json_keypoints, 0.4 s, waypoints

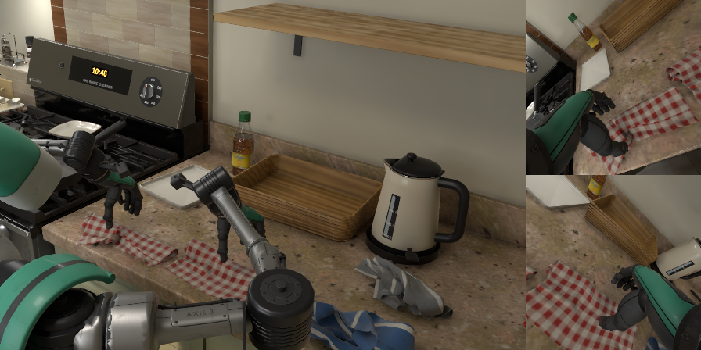R 545 -158 981, -1 0 -100, 100 3 -1, 68, tips 15 6 125, 21 88 125, 4 89 126, -13 89 122, -28 91 109. L 498 134 982, -4 0 -100, -100 -6 4, 70, tips 15 -4 124, 21 -89 125, 4 -90 125, -13 -90 121, -27 -89 109. Base. Camera -308 -752 1638, 77 48 -42, 54 -84 4
{"right": {"points": [546.6, -158.3, 1101.5, 501.5, -159.5, 981.9, 589.3, -157.2, 981.0], "thumb": [14.8, 5.6, 124.5], "index": [21.2, 88.2, 125.4], "middle": [3.7, 88.6, 125.6], "ring": [-12.8, 89.1, 121.7], "little": [-27.9, 91.2, 108.6]}, "left": {"points": [502.9, 133.9, 1101.7, 452.5, 130.9, 983.8, 542.7, 136.5, 979.8], "thumb": [14.5, -4.2, 124.4], "index": [21.0, -89.3, 125.1], "middle": [3.6, -89.8, 125.2], "ring": [-12.7, -90.0, 121.5], "little": [-27.0, -88.7, 109.3]}, "base": [0.0, 0.0, 0.000]}

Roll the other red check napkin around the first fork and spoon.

{"right": {"points": [548.4, -150.0, 1083.5, 509.6, -151.4, 963.8, 584.8, -148.8, 963.1], "thumb": [15.3, 13.2, 124.5], "index": [21.1, 81.7, 125.4], "middle": [3.8, 82.9, 125.5], "ring": [-12.8, 83.6, 121.7], "little": [-27.9, 85.6, 108.8]}, "left": {"points": [511.0, 143.7, 1083.7, 464.8, 141.0, 965.7, 546.1, 146.1, 961.9], "thumb": [15.5, -11.3, 124.4], "index": [21.0, -83.5, 125.1], "middle": [4.1, -86.6, 125.2], "ring": [-12.6, -85.5, 121.5], "little": [-27.4, -86.6, 109.4]}, "base": [-0.2, 0.1, 0.000]}
